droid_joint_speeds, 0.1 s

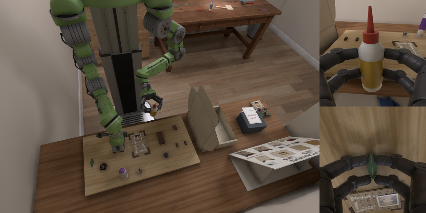R joints -11 -5 56 64 116 152 -42, 504 -113 37, 0 0 -100, -98 18 0, 7, tips 18 -13 130, 18 10 130, -18 10 131, -18 -10 131. L joints -64 -55 25 119 78 80 -26, 379 108 95, 98 6 -17, 6 -100 0, 31, tips 18 21 132, 18 -26 130, -18 -25 131, -18 23 131. Torso joints 675. Base. Camera 879 -49 899, -53 20 -82, 28 96 6

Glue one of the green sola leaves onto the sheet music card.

[-0.15, 0.25, 0.28, -0.73, 0.43, -0.52, -1.05, 1.00, 0.000, 0.000, 0.000, 0.000, 0.000, 0.000, 0.000, 0.000, 0.000, 0.000, 0.000, 0.000, -0.01, 0.13, -0.24, 0.22, 0.03, 0.03, -0.13, 0.87, 0.000, 0.000, 0.000, 0.000, 0.000, 0.000, 0.000, 0.000, 0.000, 0.000, 0.000, 0.000, -0.022, 0.000, 0.000, 0.00]
